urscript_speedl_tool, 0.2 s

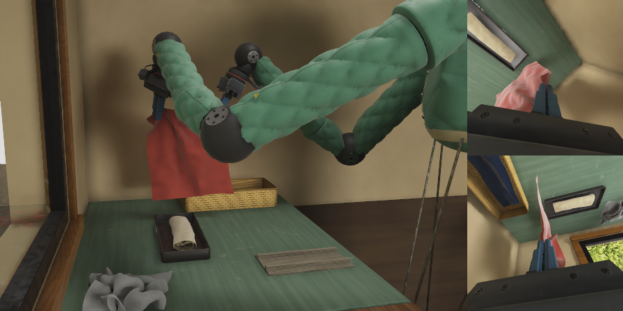R -51 128 1401, -47 88 -12, 23 0 -97, 2. L -233 125 1353, -20 96 19, -69 -28 67, 2. Base. Camera 467, 0 18 98, 100 -1 0

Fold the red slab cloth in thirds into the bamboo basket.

speedl(in_tool([0.098, 0.003, -0.066, 0.02, -0.05, 0.00]), a=5) # right
rq_move(247) # right
speedl(in_tool([-0.086, -0.055, -0.024, 0.08, -0.04, 0.06]), a=5) # left
rq_move(247) # left
set_base([0.000, 0.000, 0.00])
